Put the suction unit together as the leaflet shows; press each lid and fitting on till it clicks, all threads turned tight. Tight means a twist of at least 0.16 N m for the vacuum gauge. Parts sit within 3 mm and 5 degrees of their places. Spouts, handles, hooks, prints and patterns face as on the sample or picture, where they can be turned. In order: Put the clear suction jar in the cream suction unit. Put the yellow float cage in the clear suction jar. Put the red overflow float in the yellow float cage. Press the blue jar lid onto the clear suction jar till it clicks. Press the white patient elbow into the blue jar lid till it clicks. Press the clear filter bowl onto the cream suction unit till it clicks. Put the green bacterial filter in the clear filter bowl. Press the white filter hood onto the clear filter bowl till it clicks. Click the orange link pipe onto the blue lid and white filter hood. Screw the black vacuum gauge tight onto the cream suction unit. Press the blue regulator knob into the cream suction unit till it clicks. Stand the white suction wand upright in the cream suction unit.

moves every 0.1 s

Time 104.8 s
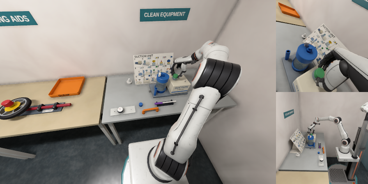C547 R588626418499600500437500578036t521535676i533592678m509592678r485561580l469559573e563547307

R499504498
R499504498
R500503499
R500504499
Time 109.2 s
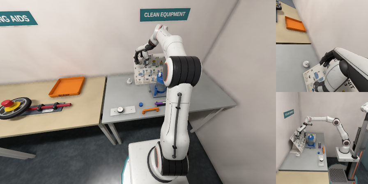C547 R508611435501600499426501567074t521519677i534614678m509614678r486558594l470555585e538547314

R453523510502497501500
R456530510501497501500
R461535508501497500500
R468541507501497500500
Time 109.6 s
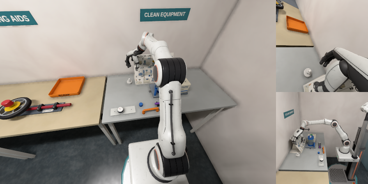C548 R489623439501600500423501564074t521519677i534614678m509614678r486558594l470555585e531552320

R474545505501497501500
R483548504501498501500
R490546502502498501500
R496538501
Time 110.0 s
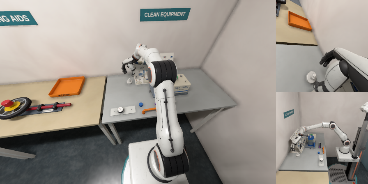C548 R480643441501600500420501560074t521519677i534614678m509614678r486558594l470555585e528558326

R500531500501499501500
R502518500
R502505499
hold
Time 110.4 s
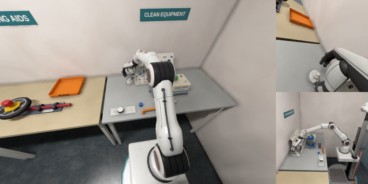C548 R479652442500600501420500560074t521519677i534614678m509614678r486558594l470555585e527560328

R501499499
hold
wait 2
R502499500
hold
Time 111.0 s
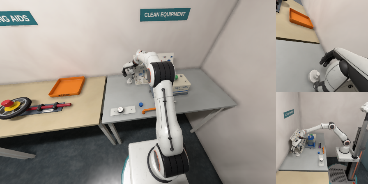C548 R480652442500600501420500560074t521519677i534614678m509614678r486558594l470555585e527560328

hold
hold
R501509498
R501520498
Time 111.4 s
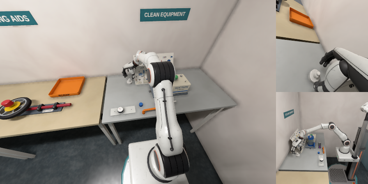C547 R480654442500600501420500560074t521519677i534614678m509614678r486558594l470555585e527560328

R501526499
R501524499
R501521499
R501518499500500500500t500505500i500497500m500497500
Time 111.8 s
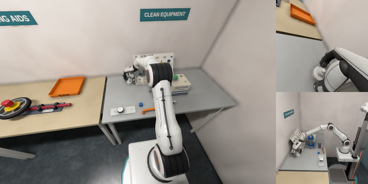C548 R480665442500600501420500560074t521519677i534614678m509614678r486558594l470555585e527563331

R500512499t500507500i500495500m500495500
R500505499
Rt500504500i500495500m500495500
Rt500503500i500495500m500495500
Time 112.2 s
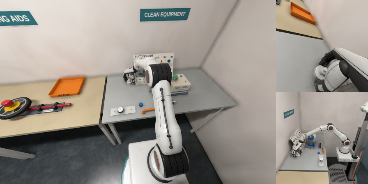C548 R480667442500600500420500560061t521526677i534608678m509608678r486558594l470555585e527564332

R501499499t500503500i500495500m500495500
Rt500503500i500495500m500495500
Rt500504500i500496500m500495500
Rt500499500i500496500m501500500
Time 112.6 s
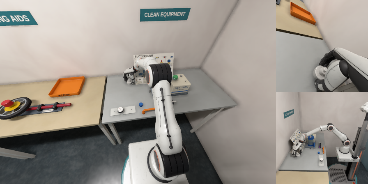C548 R480667442500600500420500560054t521528677i534603678m509603678r486558594l470555585e527564332

Ri500495500m500501500
Rt501513498i499495499m500494498r500500498l501500499
Rt502529494i499490498m499487497r500500496l501501496
Rt504540489i498484496m499482494r500500496
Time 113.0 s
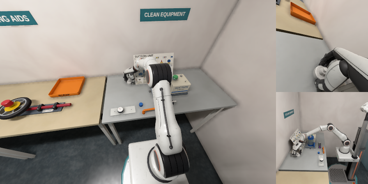C548 R480667442500600500420500560050t521530676i534601678m509602678r486558591l470556582e527564332

Rt503537490r500500496l501501496
Rt503537489i498481495m500481494r500500496l501501496
R501497499t503536490r500501496
R500489496500502500500r500501496l500501497
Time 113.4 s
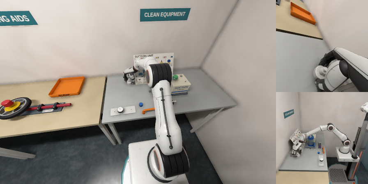C548 R480667442500600500420500560049t521531676i534601678m509602677r486558587l470557578e527564331

R499479493500503500500r500501496l500501497
R498468488500506500500
R499463484500508500500t504537489r500501496l500501497
R502457481500511500500
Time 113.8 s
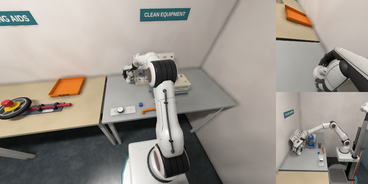C548 R479653436500600501427499568049t521531676i534601678m509602677r486559582l469558574e527556323

R507454480500513500500
R513452481500515500500r499502498l500501499
R520454483500516500500
R527456485499517499500
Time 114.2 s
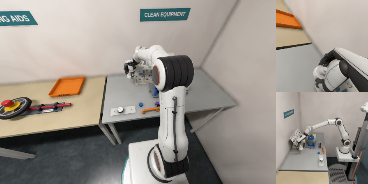C547 R486634429499600502444498583049t521531676i534601678m509602677r486560580l469560573e530544308

R532460487499518499500
R535464490499519499500
R538469492499518499500
R540474494499518499500
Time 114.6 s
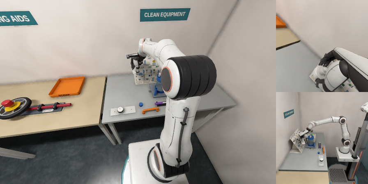C547 R501619425499600501469499595049t521531676i534601678m509602677r485561580l469560573e533538295

R541478495500518499500
R542480496500518499500
R544482497499519499500
R544485498499518499500
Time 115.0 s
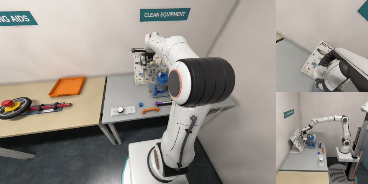C547 R518611424499600501496499600049t521531676i534601678m509602677r485561580l469560573e536535288

R543488498500518499500
R545489498500519499500t505537489r500501499
R545491499499518499500
R546494499499518498500
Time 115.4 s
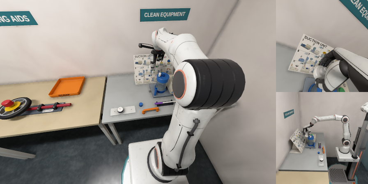C547 R537607423498600501523499597049t522531676i534601678m509602677r486561580l469560572e538535286

R546496499500518498500
R548498499500519499500
R550500499500519499500
R550503499499518499500
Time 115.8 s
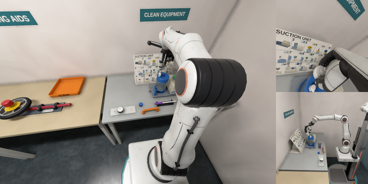C547 R557607423499600502549499587049t522531676i534601678m509602677r486561580l469560572e540535287

R552506498499518499500
R553511497500518498500
R551516494500517498500
R544520492500514499500
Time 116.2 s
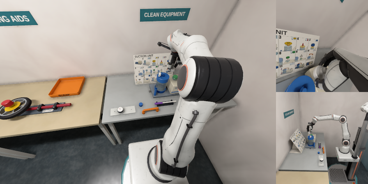C547 R578612422499600502569499572049t522531676i534601678m509602677r486561580l469560572e543536291

R537523490500512499500
R525524489499510499500
R515521489499507499500
R507512493
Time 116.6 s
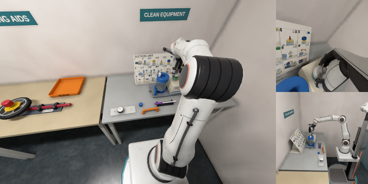C547 R588621418499600502578500563049t522531676i534601678m509602677r486561580l469560572e545537293

R502504496500501499500
hold
R500499499
hold
R500501499
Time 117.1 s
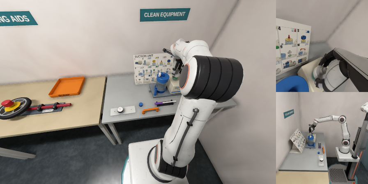C547 R588622417500600502578499562049t522531676i534601678m509602677r486561580l469560572e545537293

R500502499500500499500
R500503499
R500504499
R500505499
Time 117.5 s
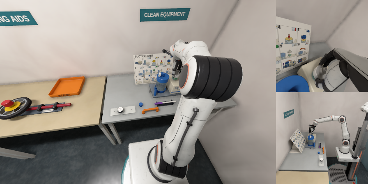C547 R588624418501600501578498562049t522531676i534601678m509602677r486561580l469560572e545537293

R500504499
R500503499
R500503499
R500504499
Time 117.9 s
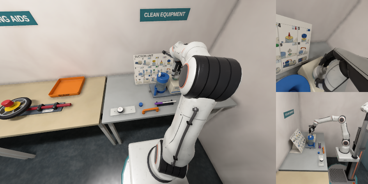C547 R588626418501600501578498562049t522531676i534601678m509602677r486561580l469560572e545537294

R500504499
R500504499
R500504499
R500504499
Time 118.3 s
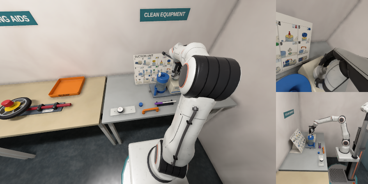C547 R588628418501600501578498562049t522531676i534601678m509602677r486561580l469560572e545537294

R500504499
hold
R500499499
hold
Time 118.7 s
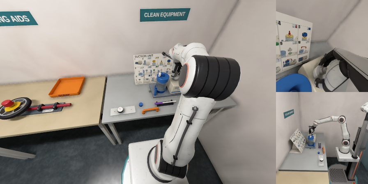C547 R588628418501600501578498562049t522531676i534601678m509602677r486561580l469560572e545537294

hold
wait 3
Rt504540488i496479494m499480493
R500502499t505549483i496475493m499476491
R500505499t506550483i496474493m499475491
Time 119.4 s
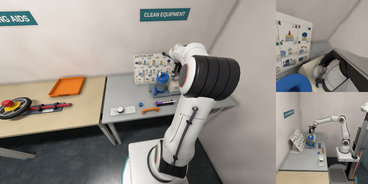C547 R588628418501600502578498563049t522531676i533601678m508601677r486561580l469560572e545538294

R500507498t506550482
R500510498
R500513498
R500515498t505550482i498475493
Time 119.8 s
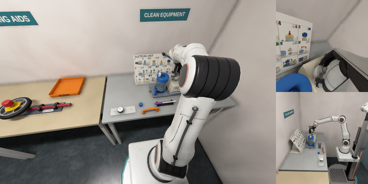C547 R589629418501600503578498563049t522531676i533601678m508601677r486561580l469560572e545537295

R500516499
hold
hold
R500508499
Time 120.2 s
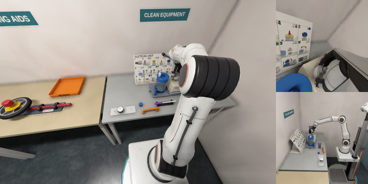C547 R589629418501600503578497562048t522531676i534600678m508601677r486561580l469560572e545538295

R500503499t503539488i497481495m500482494
R500502499t501514498i499493499m500493499
R500501499t500499500i500501500m499500500
Rt500499500i500501500m500501500
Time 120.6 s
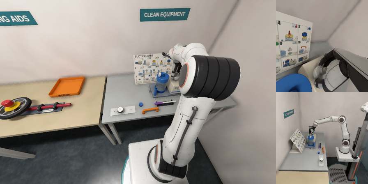C547 R588628418501600502578498562052t522529677i534602678m508602677r486561580l469560572e545537294

Rt500499500i500502500m500502500
Rt500499500i500502500m500502500
Rt500494500i500506500m500506500r500499502l500499502
Rt500493500i500507500m501508500r500500505l500500504
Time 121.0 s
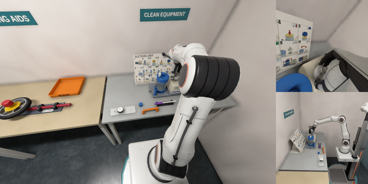C547 R588629418501600501578498562060t522525677i534606678m508607677r486560581l469559573e545538294

Rt500496500i499505500m501505500r500498505l500498505
Ri499501500m501501500r500497509l501497508
Rt500502500
R500499498r500501505l501500504
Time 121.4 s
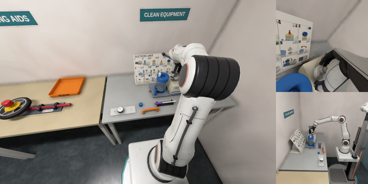C547 R588629418501600501578498562065t522523677i534609678m509610677r486557590l469556582e545538294

R499499498r500500503l501500502
Rr500500503l501500502
Rr500499502
Rr500499502l501499501
hold
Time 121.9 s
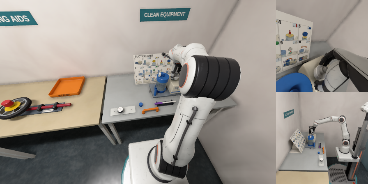C547 R588629417501600502578498562064t522524677i533609678m509610677r486558593l470556584e545537294

R500494499
R500484499
R500473499
R500464499
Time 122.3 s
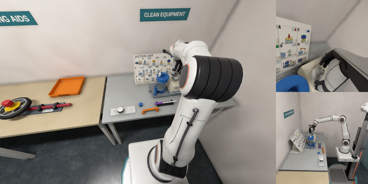C547 R588621417501600502578498562064t522524677i533609678m509610677r486557594l470555584e544537293

R498460496500503501500t500506500i500495500m500495500
R493459491500508503500t500511500i500489500m500490500
R486468483501513504500t500512500i500489500m500489500
R480484475502516505500t500511500i500489500m500489500
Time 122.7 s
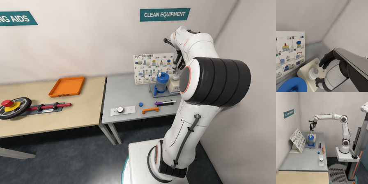C547 R584606412497600504586501551043t522535677i534598678m509599677r486557594l470555584e543535288

R478499472501517505500t500503499i500499500m500499500r500500499
R479505473501517505500t501518495i499491498m499492497r500501497l500501498
R480509474501517506500t500502500i500497500m500497500r500501500l500500501
R481510475501518506500m500497501r500500501l500500501
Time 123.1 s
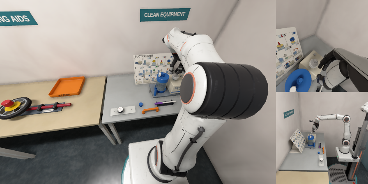C547 R576608403491599508595506531024t522547674i533591677m509593676r486558592l470556583e540534280

R482511477501518506500t499494502i500502501m500502502
R483512478500518506500t501517495i499491497m500492497r500500497l500500498
R483513478500517506500t500500501i501500500m500499500r499500500l501500500
R484512479501517505500t501508498i500496499m500495499r500500498l501500498
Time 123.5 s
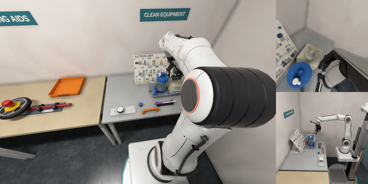C547 R567613393485598515599515502020t522548675i533589677m509590676r486557593l470555584e539533276

R484512479501517505500t499490503i501505502m500503502r500500502l500500501
R484513479501518506500m500502501l500500501
R485513480501518506500
R485514480501518506500
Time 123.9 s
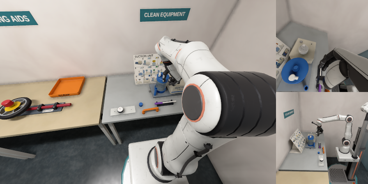C547 R560618385483596522595523476029t521542677i534592678m509592678r486557594l470555585e539532272

R485514480501517506500
R485514480501517506500
R485514480501517506500
R485514481501517506500
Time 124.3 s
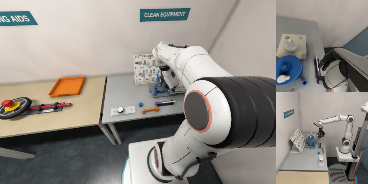C547 R553625377481594530583531454029t521541677i534592678m509592678r486557594l470555585e539532269

R485513481501517506500
R485514480501517506500
R485515480501517506500
R484515480501517506500
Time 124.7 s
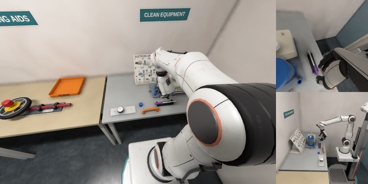C547 R547631369482591537565539435029t521541677i534592678m509592678r486557594l470555585e539532265

R484516480501517506500
R484516480501517505500
R483517479501516505500
R482519478502516506500
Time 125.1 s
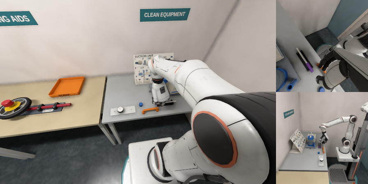C547 R539638360486589544543545422029t521541677i534592678m509592678r486557594l470555585e539532260

R482521478502517506500
R481522477501516506500
R482522479501514506500
R486521484501511505500
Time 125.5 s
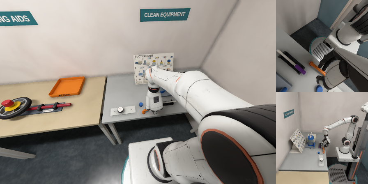C547 R532648352491586549520550416029t521541677i534592678m509592678r486557594l470555585e540533255

R492515490500507503500
R497507495500503502500
R500501499
hold
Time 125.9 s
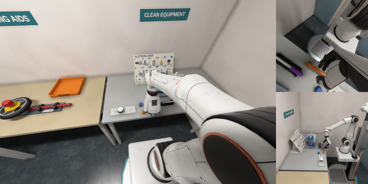C547 R530651350491586550515551415029t521541677i534592678m509592678r486557594l470555585e541533254

hold
hold
hold
R501501501
hold
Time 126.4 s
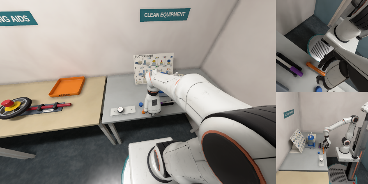C547 R530651350491586550516551415029t521541677i534592678m509592678r486557594l470555585e540533255

hold
hold
R501509500499499500500
R501518500499498500500
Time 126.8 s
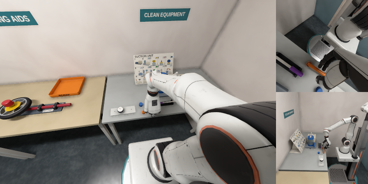C547 R530654351491587549516550415029t521541677i534592678m509592678r486557594l470555585e540533256

R501521500
R501516500t500504500i500497500m500498500
R500510500t500506500i500495500m500495500
R500505499t500506500i500495500
